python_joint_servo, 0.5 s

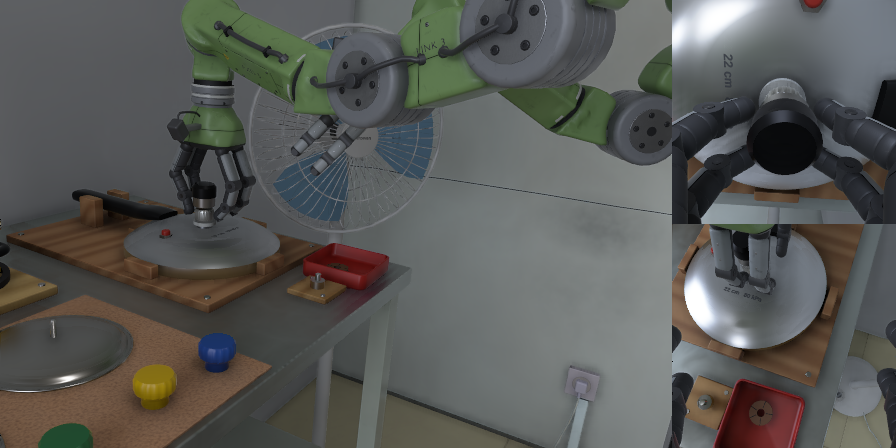R joints -29 -44 66 98 145 97 -112, 463 -17 163, 60 22 -77, 35 -94 0, 126, tips 18 -74 146, 18 74 146, -18 74 146, -18 -74 146. L joints -15 23 34 47 133 131 -30, 595 61 66, 0 0 -100, 100 5 0, 37, tips 19 26 147, 18 -26 146, -18 -26 146, -18 26 146. Torso joints 762. Base. Camera 38 738 321, 44 -85 -30, -88 -48 8
right.servo_j([-0.500, -0.769, 1.160, 1.711, 2.531, 1.691, -1.957])
right.gripper.move(0.126)
right.move_thumb(0.018, -0.074, 0.146)
right.move_index(0.018, 0.074, 0.146)
right.move_middle(-0.018, 0.074, 0.146)
right.move_ring(-0.018, -0.074, 0.146)
left.servo_j([-0.258, 0.400, 0.599, 0.812, 2.318, 2.279, -0.517])
left.gripper.move(0.037)
left.move_thumb(0.019, 0.026, 0.147)
left.move_index(0.018, -0.026, 0.146)
left.move_middle(-0.018, -0.026, 0.146)
left.move_ring(-0.018, 0.026, 0.146)
torso.move(0.762)
base.move(0.000, 0.000, 0.000)

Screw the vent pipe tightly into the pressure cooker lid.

left.servo_j([-0.232, 0.516, 0.402, 0.909, 2.298, 2.300, 0.611])
left.move_thumb(0.019, 0.027, 0.147)
left.move_index(0.018, -0.027, 0.146)
left.move_middle(-0.018, -0.026, 0.147)
